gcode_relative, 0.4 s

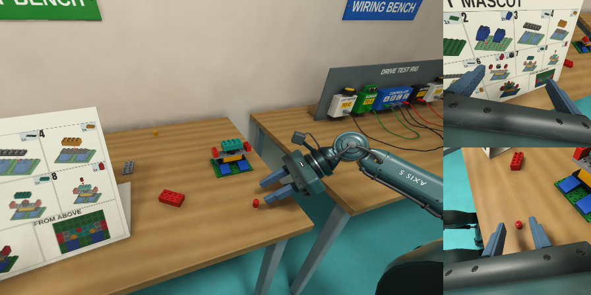R 387 -235 58, 20 76 -62, 97 -25 0, 42. L 372 355 209, 74 -34 -57, -42 -91 -1, 110. Base. Camera 113 -27 415, 79 -25 -57, -30 -95 0

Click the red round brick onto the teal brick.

T1 G91 G1 X4.2 Y17.3 Z-26.9
